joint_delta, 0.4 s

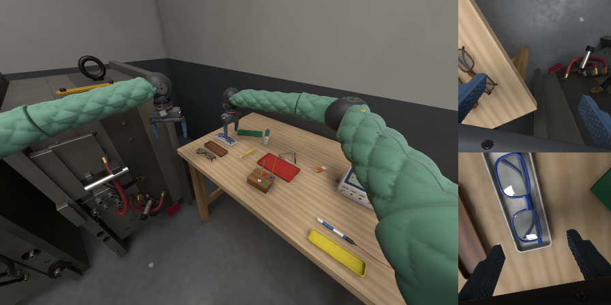R joints 92 25 -97 73 -87 85 9, 951 -93 879, 0 0 -100, 62 -79 0, 75. L joints 90 46 -81 106 92 -98 61, 761 196 987, 0 0 -100, 0 100 0, 110. Torso joints 576. Camera 152 -6 1348, 78 -7 -62, -9 -100 0

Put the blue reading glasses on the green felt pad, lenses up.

R484535492551484482512453 L500500500499500500499500
